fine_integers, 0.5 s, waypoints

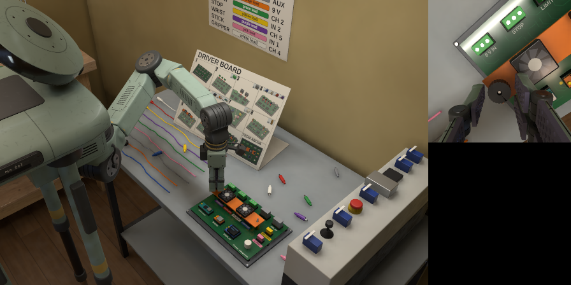R 492 -229 83, 0 0 -100, -65 -76 0, 33. Base. Camera -127 -913 995, 51 58 -63, 74 -67 0
49153,-22932,8291,-29491,10821,-36,3325,0,0,0

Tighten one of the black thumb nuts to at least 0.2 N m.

49095,-22906,8292,-30719,-6548,-34,3327,-7,-4,0
